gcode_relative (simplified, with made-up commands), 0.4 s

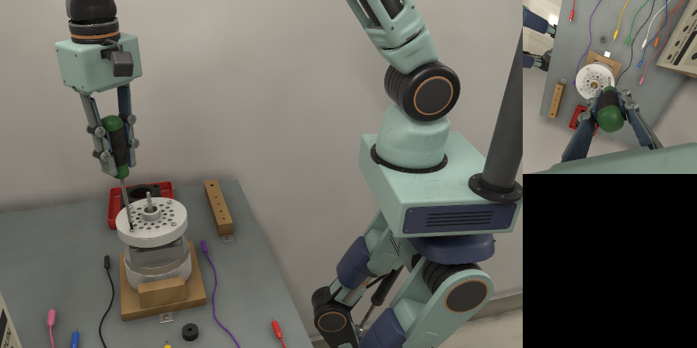R 560 155 297, 0 1 -100, 66 75 1, 26. Base. Camera 385 810 642, -6 -86 -51, -100 7 0

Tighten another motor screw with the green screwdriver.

G91 G1 X0.4 Y-0.1 Z-3.0 A-0.1 B0.5 C-30.2 S0.0
